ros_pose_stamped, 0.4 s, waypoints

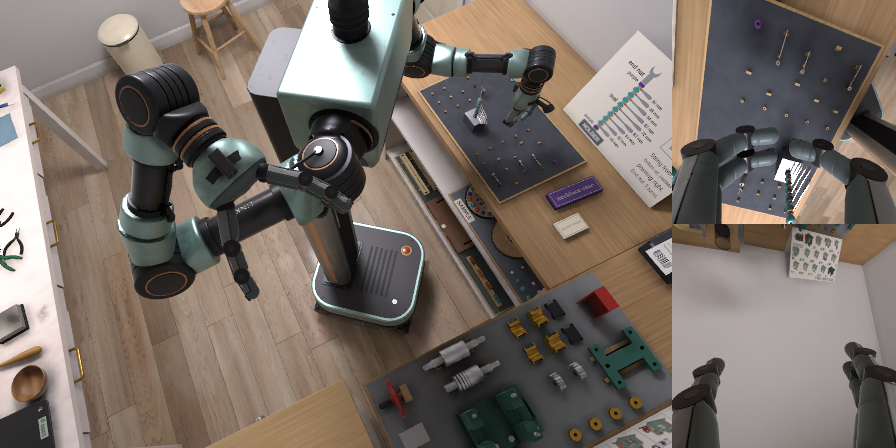R 103 -431 1647, 79 -46 -39, 52 85 5, 126, tips 0 -75 146, 12 74 147, -12 74 147. L 425 333 966, -2 2 -100, -57 -82 -1, 10, tips 0 14 129, 12 -13 130, -12 -14 130. Base. Camera 262 -595 2130, -22 37 -90, 96 26 -12
right_pose: {position: {x: 0.1031, y: -0.4311, z: 1.6470}, orientation: {x: 0.241, y: 0.799, z: -0.128, w: 0.535}}
right_gripper: {position: 0.1261}
right_thumb: {thumb_x: 0.0000, thumb_y: -0.0749, thumb_z: 0.1456}
right_index: {index_x: 0.0115, index_y: 0.0736, index_z: 0.1467}
right_middle: {middle_x: -0.0115, middle_y: 0.0736, middle_z: 0.1467}
left_pose: {position: {x: 0.4246, y: 0.3333, z: 0.9662}, orientation: {x: -0.955, y: 0.296, z: 0.013, w: 0.008}}
left_gripper: {position: 0.0098}
left_thumb: {thumb_x: 0.0000, thumb_y: 0.0137, thumb_z: 0.1290}
left_index: {index_x: 0.0115, index_y: -0.0128, index_z: 0.1303}
left_middle: {middle_x: -0.0115, middle_y: -0.0137, middle_z: 0.1303}
base: {forward: 0.0000, left: 0.0000, turn_left: 0.000}

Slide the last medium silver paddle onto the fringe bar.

right_pose: {position: {x: 0.1031, y: -0.4312, z: 1.6470}, orientation: {x: 0.241, y: 0.799, z: -0.128, w: 0.536}}
left_pose: {position: {x: 0.5104, y: 0.2919, z: 0.8690}, orientation: {x: -0.883, y: 0.468, z: 0.014, w: 0.026}}
left_gripper: {position: 0.0099}
left_thumb: {thumb_x: 0.0000, thumb_y: 0.0143, thumb_z: 0.1289}
left_index: {index_x: 0.0115, index_y: -0.0135, index_z: 0.1303}
left_middle: {middle_x: -0.0115, middle_y: -0.0138, middle_z: 0.1301}
base: {forward: -0.0001, left: -0.0001, turn_left: 0.000}
